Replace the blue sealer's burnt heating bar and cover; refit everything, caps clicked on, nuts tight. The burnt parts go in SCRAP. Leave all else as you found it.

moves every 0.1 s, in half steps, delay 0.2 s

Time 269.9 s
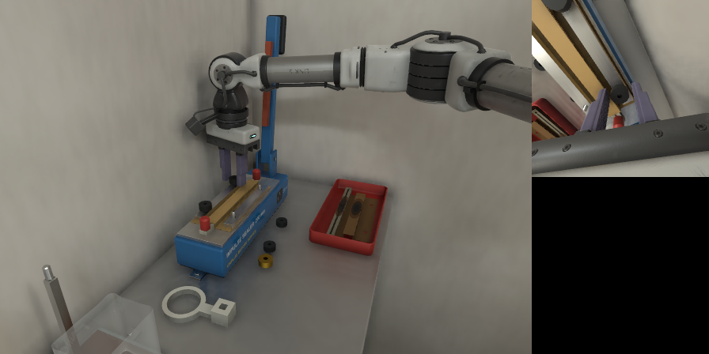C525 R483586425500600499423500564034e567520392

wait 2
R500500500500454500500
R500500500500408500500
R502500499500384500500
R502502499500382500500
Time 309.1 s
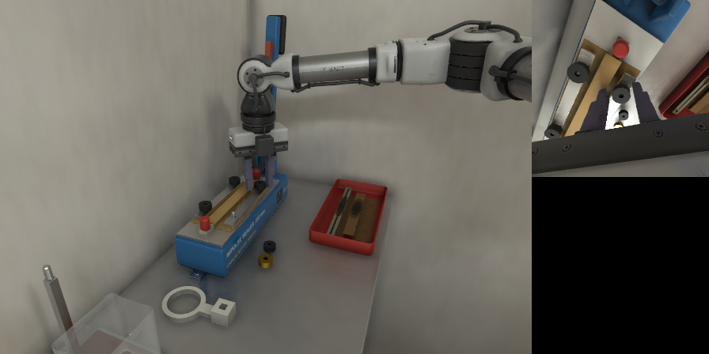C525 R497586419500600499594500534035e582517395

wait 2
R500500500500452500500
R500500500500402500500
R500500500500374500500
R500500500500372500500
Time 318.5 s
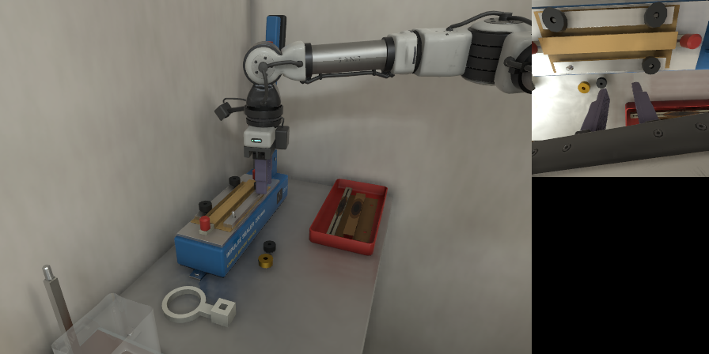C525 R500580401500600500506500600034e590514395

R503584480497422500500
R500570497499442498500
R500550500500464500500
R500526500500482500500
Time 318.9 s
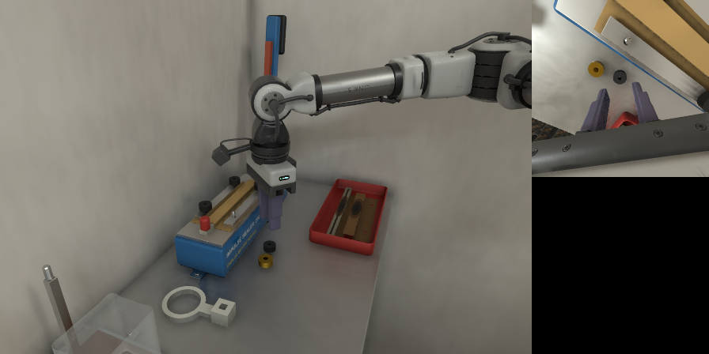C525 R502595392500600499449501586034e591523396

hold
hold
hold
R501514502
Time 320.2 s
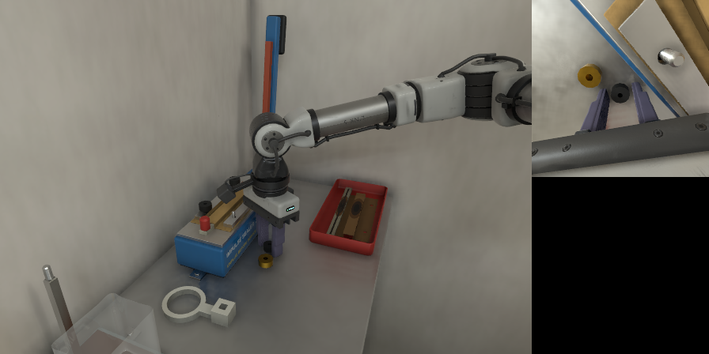C525 R502606392501600499440501580034e590528396

hold
hold
hold
R500486500500498500500
R500470500500488500500
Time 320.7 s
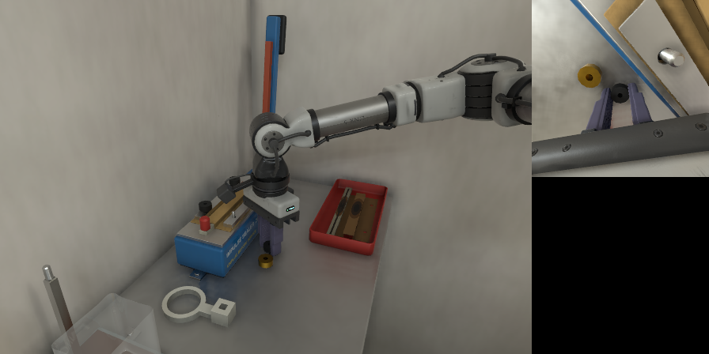C525 R502606392501600499440501580024e590528396

R500448500500450500500
R500436500500410500500
R500428500500386500500
R500428500500382500500e504470499
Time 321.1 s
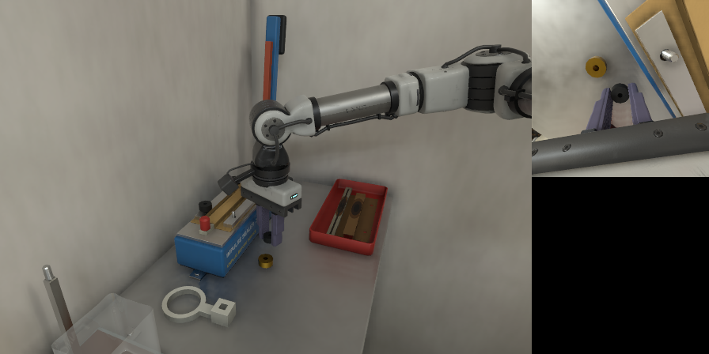C525 R502597392500600499418501557024e591523396

R493428497500380500500e499474498
R483432497499380498500
R466444497499378498500
R447458498499380498500
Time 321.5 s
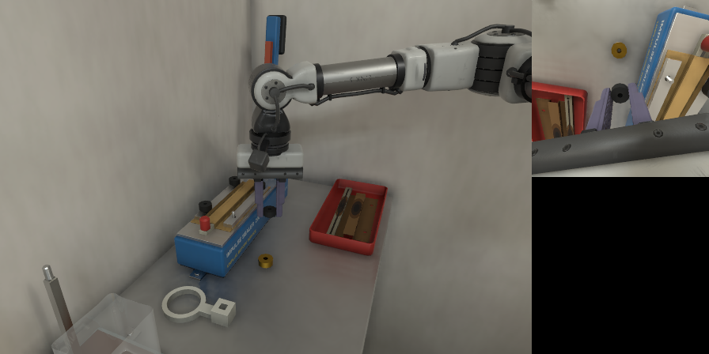C525 R501583392500600500403500478024e590517395

R433482496500380500500
R430500496500384500500
R448520496500404500500
R467528499500430500500
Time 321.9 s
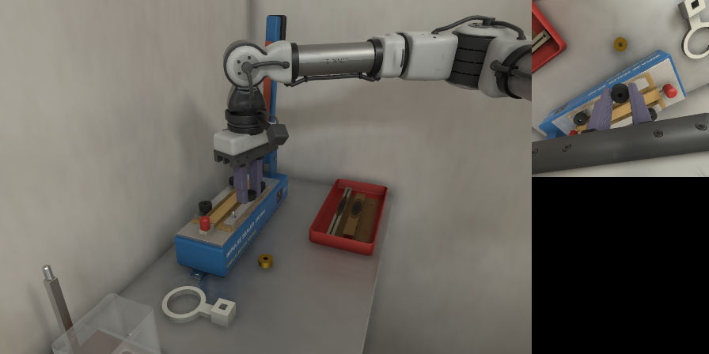C525 R489578392501600499451499413024e578516395

R486522500501462502500
hold
hold
hold
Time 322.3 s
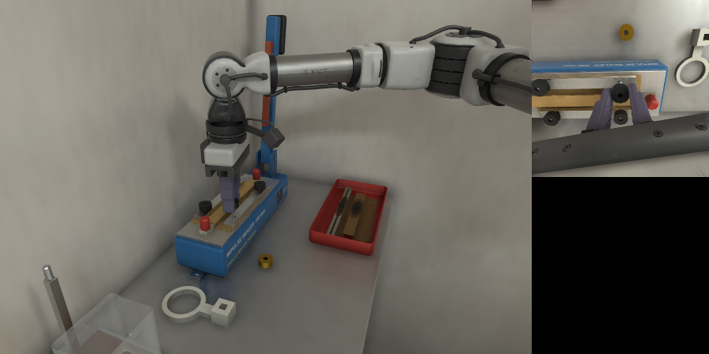C525 R484582392500600499481499402024e574519394

hold
R502504499
R502508499
R503514500
R500516500
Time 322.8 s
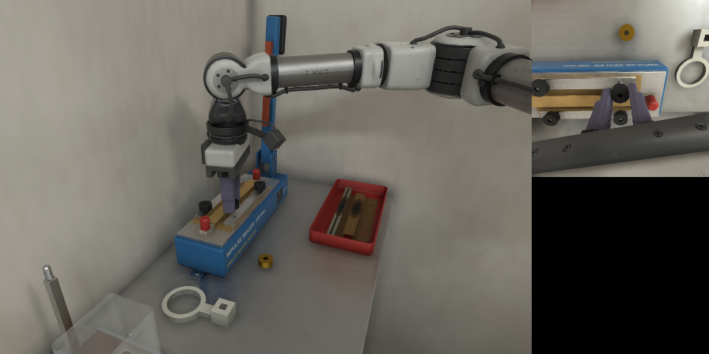C525 R485582391500600499481499402024e574519394

R500512500
hold
hold
hold
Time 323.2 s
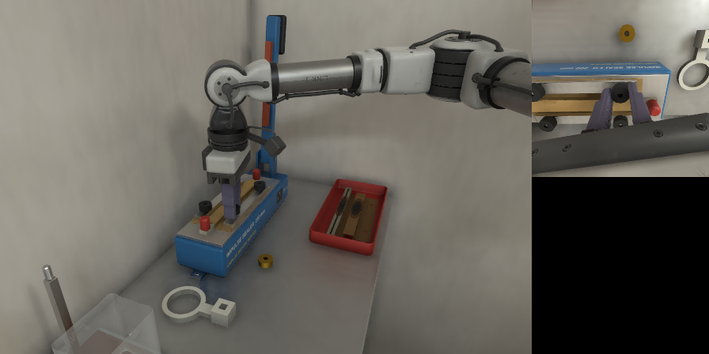C525 R485585391500600499481499402024e575520394

R500504500
R500508500500508500500
R500508500498548501500
R500504500498592501500
R500504500500618500500
R500504500500624500500
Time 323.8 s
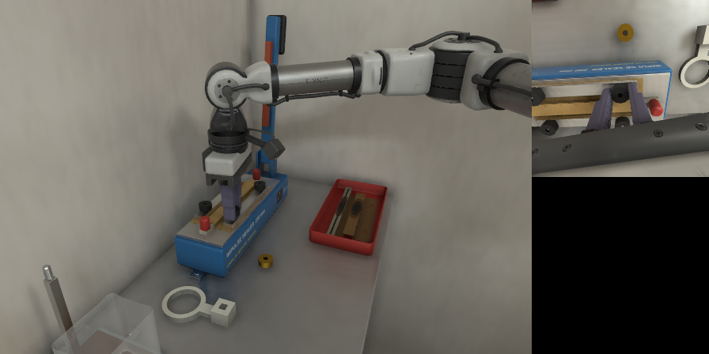C525 R485585392500600499461499408024e575520394

R499504498498626501500e503504500
R499504498498626501500
R499504498498624501500
R498504497498624501500
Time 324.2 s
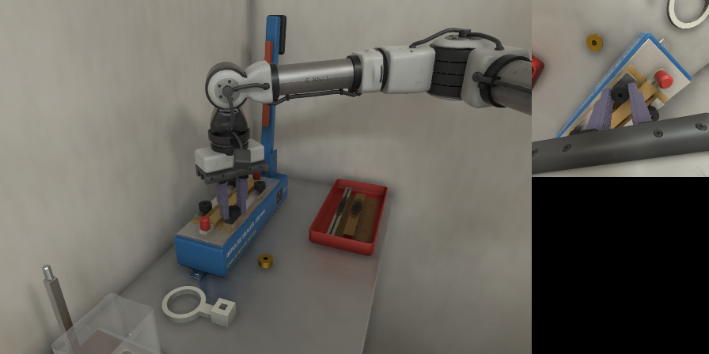C525 R485585392500600499405500469024e575520394

R496504498500626500500
R496504498501626502500
R496504498500626503500e498502501
R494504499500626503500
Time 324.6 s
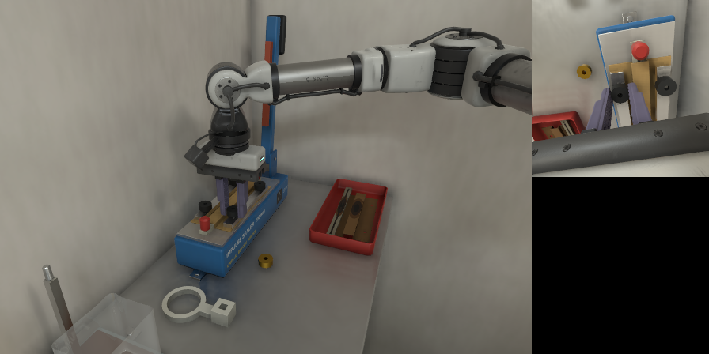C525 R485586392501600499415501552024e574518394

R494504499501626502500
R493504500501624502500
R493504500501624502500
R494504502501626502500
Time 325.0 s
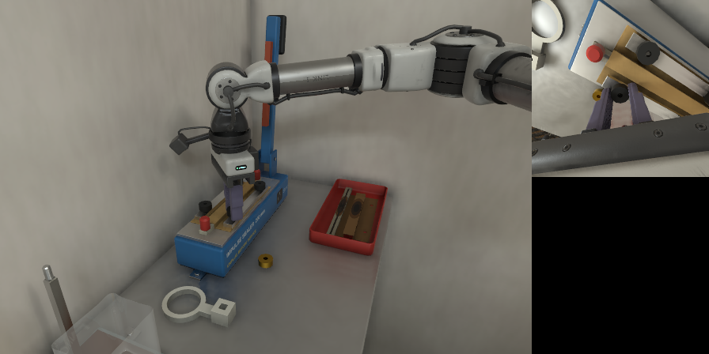C525 R486586391501600499485501599024e574518394

R494504502501626502500
R494504502501626502500
R495504503501626502500
R495504503503626500500
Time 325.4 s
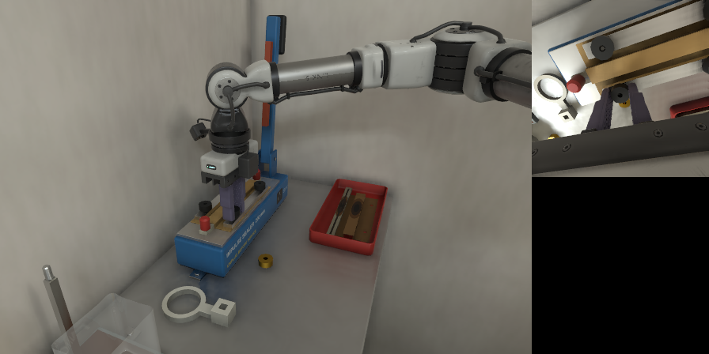C525 R485586391501600498565501576024e574516394

R495504503503626500500e497498500
R496504505502624499500
R496504505500624500500
R498504504500626500500
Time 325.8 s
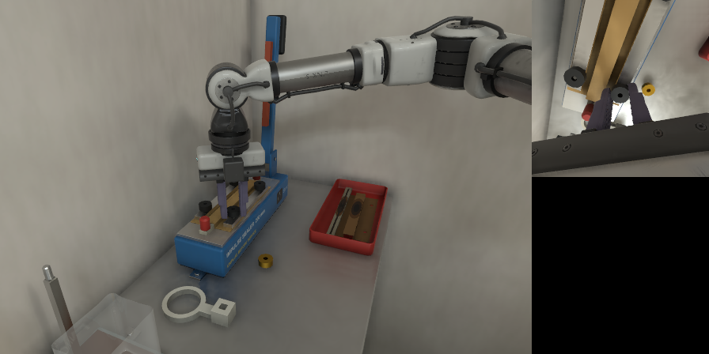C525 R485586391500600499600500499024e574515394

R498504504502626499500
R498504504502620499510
R500504503500584500500
R500502503500536500500
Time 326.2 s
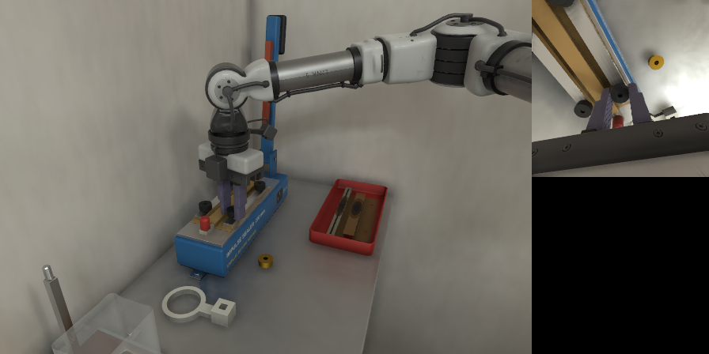C525 R485586391500600499565499424024e574513394

R500502503500466500500
R500500503500412500500
R500498500500380500500
R500498500500374500500
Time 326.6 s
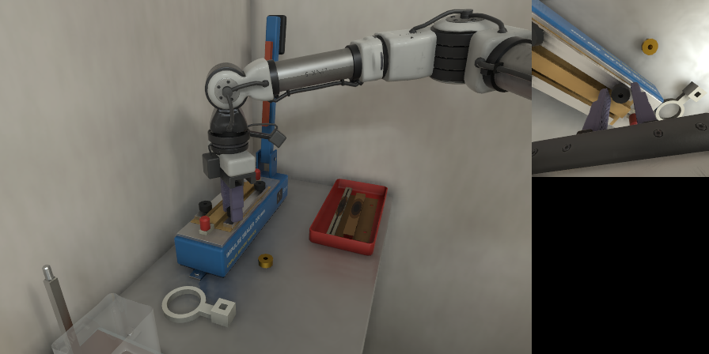C525 R485586392500600499558499418034e574513394

R500500500500374500500
R498500501500376500500
R500500500501376502500e501516502
R500500500501374502500
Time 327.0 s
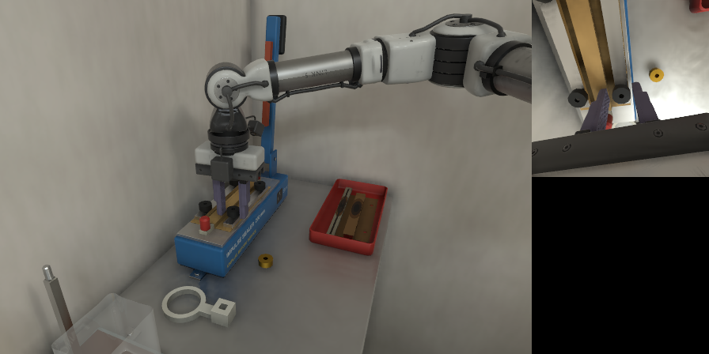C525 R485586392500600499600500491034e574515394

R500500500500374500500
R500498500500374500500
R500500500500374500500
R500502500500374500500
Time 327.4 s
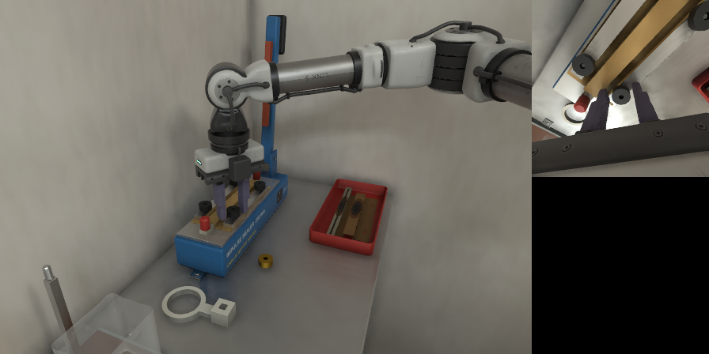C525 R485585392500600499571501570034e574517394

R500502500500376500500
R500500500500376500500
R500498500500374500500
R500500500500374500500
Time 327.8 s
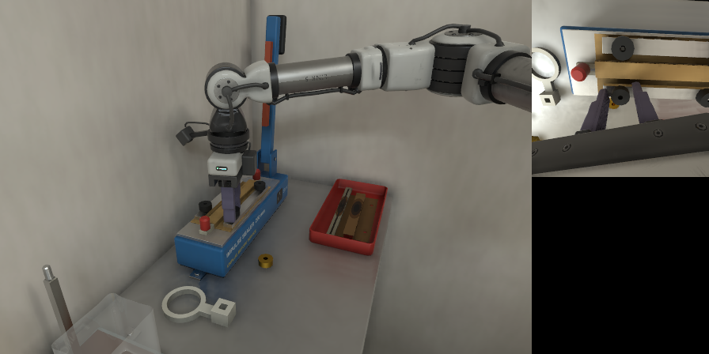C525 R485586392500600499492501600034e574518394

R499500498500374500500
R500500500500374500500
R500500500500374500500
R502500499500376500500
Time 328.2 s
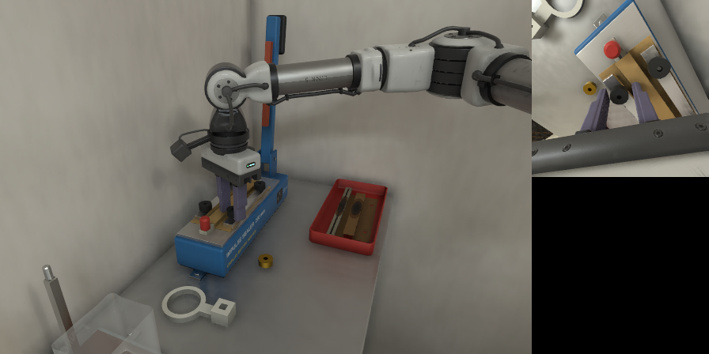C525 R485586392500600499418501558034e574519394

R502500499500376500500
R500500500500382500480
R500502500500416500500
R500500500500464500500
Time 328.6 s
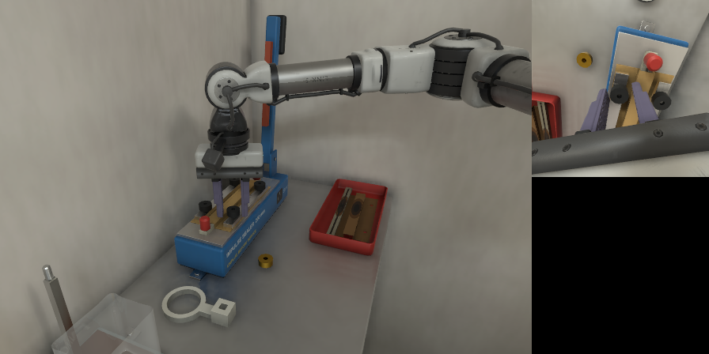C525 R485585391500600499403500476034e575519394

R500500500500534500500e503506500
R500500500500590500500
R499502498500620500500
R497502500500626500500
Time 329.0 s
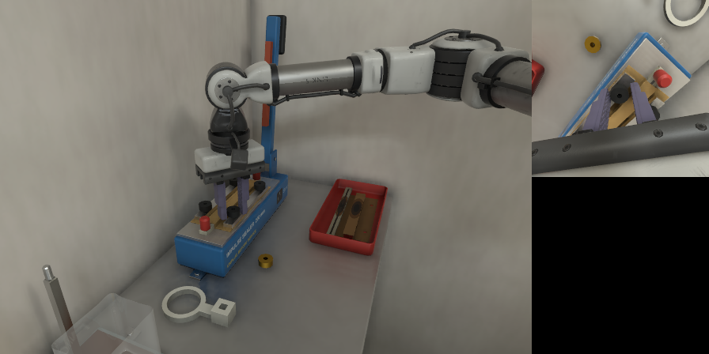C525 R485585392500600499405500467024e575520394

R497502500498626501500
R496500498500626500500
R496500498500626500500
R494502499501626502500
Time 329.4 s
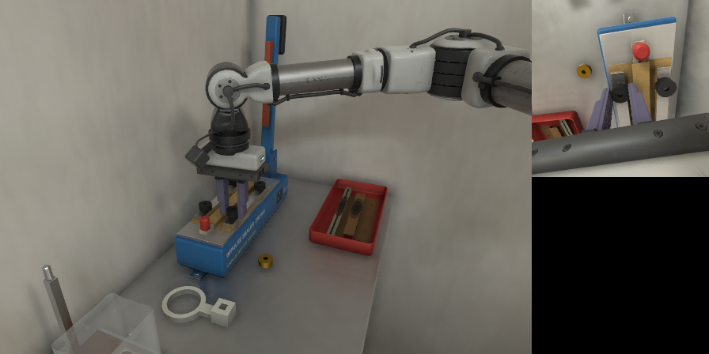C525 R485586392500600499414501550024e575519394

R494502499501626502500
R496502501501626502500e500500500
R494500502501626502500
R494500502501628502500
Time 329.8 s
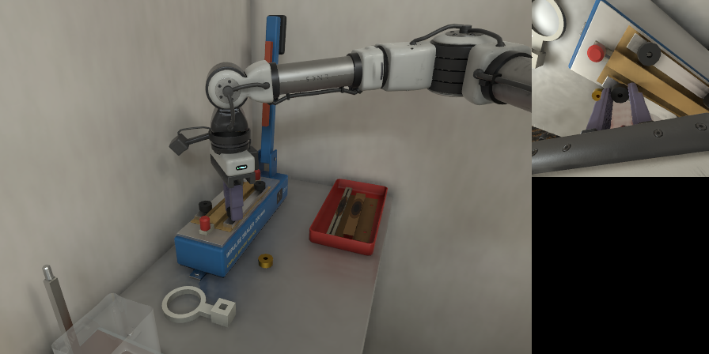C525 R485586391501600499483501598024e574518394

R494500502501628502500
R494500502501626502500
R495502503501626502500
R495502503503626500500
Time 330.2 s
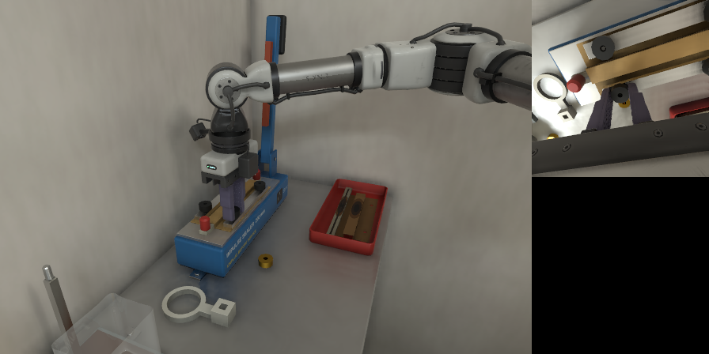C525 R485586391501600498564501576024e574517394

R495500503503628500500
R495500503503628500500e497498500
R498500504502626499500
R498500504500626500500
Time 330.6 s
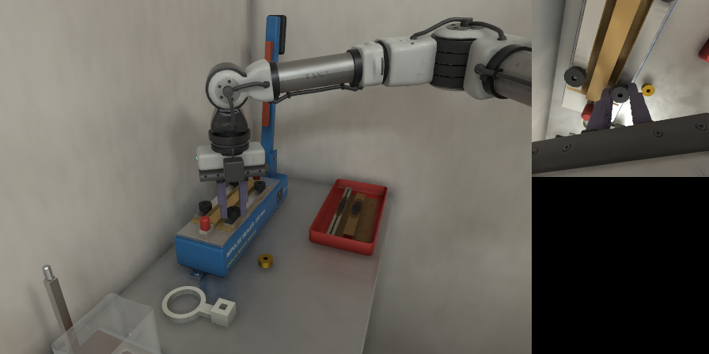C525 R485586391500600498600500500024e574515394

R498500504500626500500
R498500504500620500510
R500500503500584500500
R500500503500544500500
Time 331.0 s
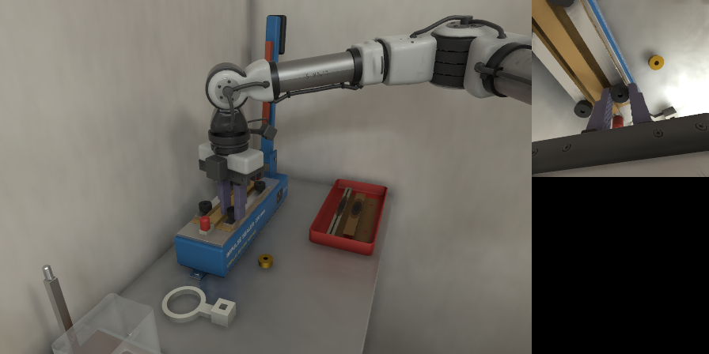C525 R485586391500600499565499424024e574514394

R500500503500516500500
hold
hold
hold
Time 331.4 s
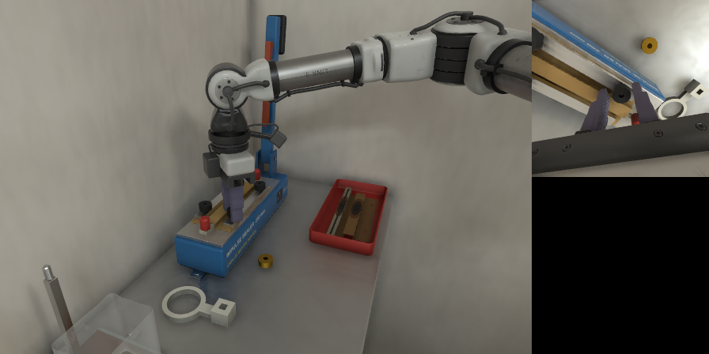C525 R485586392500600499540499408034e574513394

hold
R500500500500452500500
R500500500500404500500
R500502500500376500500
R500502500500374500500
